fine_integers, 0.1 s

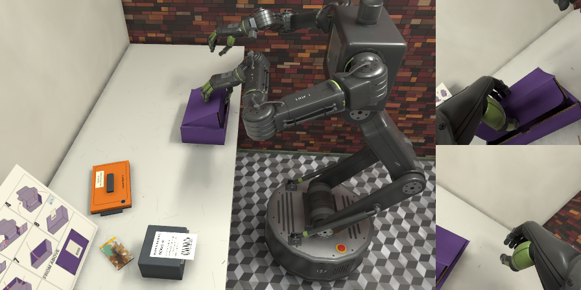R 509 -198 1014, 43 -3 -90, 90 -10 43, 21, tips 15 29 124, 21 65 125, 4 65 125, -12 66 122, -27 68 110. L 496 3 925, 26 0 -97, -97 1 -26, 56, tips 14 -10 124, 21 -79 125, 4 -81 125, -13 -77 121, -27 -77 109. Base. Camera 360 1105 1711, 9 -73 -68, -99 -10 -2
50910,-19829,101414,20723,18697,4362,2060,1483,2903,12442,2091,6459,12494,367,6467,12498,-1223,6563,12161,-2713,6786,10958,49649,338,92492,-20747,20917,-2786,5576,1412,-952,12440,2114,-7944,12530,369,-8111,12496,-1293,-7690,12129,-2737,-7742,10930,0,0,0

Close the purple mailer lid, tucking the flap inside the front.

50964,-19849,101388,20729,18702,4365,2021,1493,2930,12458,2088,6467,12493,370,6465,12540,-1225,6556,12164,-2717,6767,10956,49474,269,91664,-20732,20881,-2946,4076,1560,-1907,12390,2105,-7744,12530,384,-7970,12516,-1211,-7747,12131,-2744,-7700,10931,-3,-4,-2
